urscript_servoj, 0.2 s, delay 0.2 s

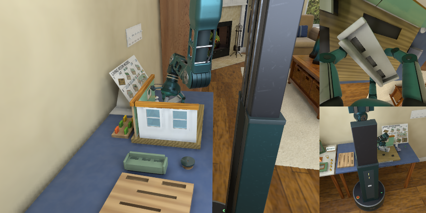R joints 68 4 92 25 -112 41, 245 -291 109, 9 -25 -96, -28 -94 22, 92, tips 0 -66 153, 36 21 153, -48 28 152. Torso joints 838. Base. Camera 87 760 631, 18 -88 -44, -98 -18 -5
servoj([1.1788, 0.0740, 1.6026, 0.4296, -1.9570, 0.7136])
rq_move(97)
set_thumb([0.000, -0.066, 0.153])
set_index([0.036, 0.021, 0.153])
set_middle([-0.048, 0.028, 0.152])
set_torso([0.838])
set_base([0.000, 0.000, 0.0000])

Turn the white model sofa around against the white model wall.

servoj([1.2574, -0.0884, 1.7335, 0.6417, -1.9180, 1.1753])
rq_move(123)
set_thumb([0.000, -0.065, 0.153])
set_index([0.027, 0.016, 0.152])
set_middle([-0.044, 0.026, 0.152])
set_base([0.000, 0.000, 0.0001])
